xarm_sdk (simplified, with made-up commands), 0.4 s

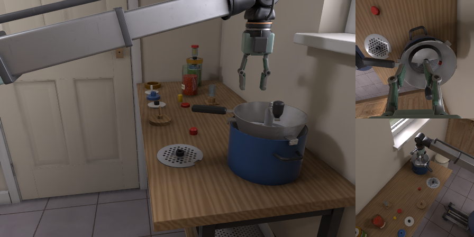R 929 90 228, 1 0 -100, 97 -24 1, 43. Base. Camera 607 -579 418, 16 91 -38, 99 -17 0
arm.set_servo_cartesian([928.5, 90.5, 228.1, 179.7, 0.0, 76.2])
arm.set_gripper_position(381)
base.move(0.0, 0.0, 0.0)

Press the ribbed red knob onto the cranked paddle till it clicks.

arm.set_servo_cartesian([872.6, 182.6, 181.6, 180.1, 0.1, 77.8])
base.move(-0.1, 0.0, 0.0)
